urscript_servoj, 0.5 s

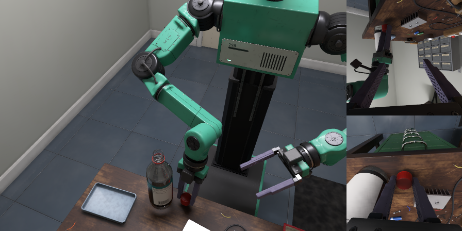R joints 53 33 -86 100 42 -77 81, 489 -89 792, 26 -4 -96, 16 99 0, 33. L joints -3 64 -36 114 -43 11 86, 445 79 928, 58 -74 -34, 79 61 -1, 80. Torso joints 774. Camera 878 26 1540, -67 -27 -70, -37 93 0
servoj([0.9323, 0.5816, -1.4955, 1.7431, 0.7263, -1.3407, 1.4052]) # right
rq_move(149) # right
servoj([-0.0605, 1.1106, -0.6365, 1.9954, -0.7454, 0.1925, 1.4957]) # left
rq_move(0) # left
set_torso([0.774])

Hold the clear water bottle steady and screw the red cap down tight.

servoj([1.1069, 0.6431, -1.3416, 1.9662, 0.9494, -1.6168, 1.4059]) # right
rq_move(180) # right
servoj([-0.0126, 1.1069, -0.6965, 2.0029, -0.7678, 0.1594, 1.5207]) # left
